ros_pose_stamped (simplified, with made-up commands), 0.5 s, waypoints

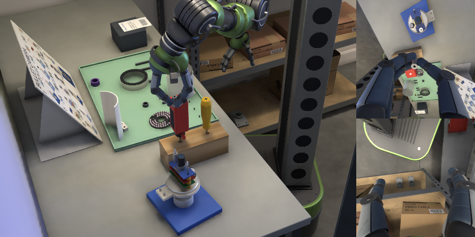R 116 -245 656, 6 15 -99, 91 40 12, 126, tips 0 -75 146, 12 74 147, -12 74 147. L 355 651 1154, -5 0 -100, 100 8 -5, 3, tips 0 11 146, 12 -7 146, -12 -11 147. Base. Camera 298 1639 1902, 4 -77 -63, -100 -1 -4
right_pose: {position: {x: 0.1156, y: -0.2453, z: 0.6556}, orientation: {x: -0.541, y: -0.837, z: -0.081, w: 0.017}}
right_gripper: {position: 0.1261}
right_thumb: {thumb_x: 0.0000, thumb_y: -0.0749, thumb_z: 0.1456}
right_index: {index_x: 0.0115, index_y: 0.0737, index_z: 0.1467}
right_middle: {middle_x: -0.0115, middle_y: 0.0737, middle_z: 0.1467}
left_pose: {position: {x: 0.3549, y: 0.6509, z: 1.1540}, orientation: {x: -0.677, y: -0.735, z: 0.020, w: 0.019}}
left_gripper: {position: 0.0034}
left_thumb: {thumb_x: 0.0000, thumb_y: 0.0114, thumb_z: 0.1457}
left_index: {index_x: 0.0115, index_y: -0.0069, index_z: 0.1459}
left_middle: {middle_x: -0.0115, middle_y: -0.0114, middle_z: 0.1471}
base: {forward: 0.0000, left: 0.0000, turn_left: 0.000}

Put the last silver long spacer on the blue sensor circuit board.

right_pose: {position: {x: 0.1156, y: -0.2454, z: 0.6555}, orientation: {x: -0.541, y: -0.837, z: -0.081, w: 0.017}}
right_index: {index_x: 0.0115, index_y: 0.0736, index_z: 0.1468}
right_middle: {middle_x: -0.0115, middle_y: 0.0736, middle_z: 0.1468}
left_pose: {position: {x: 0.3310, y: 0.7467, z: 1.0853}, orientation: {x: -0.542, y: -0.840, z: 0.023, w: 0.019}}
left_gripper: {position: 0.0000}
left_thumb: {thumb_x: 0.0000, thumb_y: 0.0085, thumb_z: 0.1449}
left_index: {index_x: 0.0115, index_y: -0.0070, index_z: 0.1459}
left_middle: {middle_x: -0.0115, middle_y: -0.0073, middle_z: 0.1463}
base: {forward: 0.0001, left: 0.0001, turn_left: 0.000}
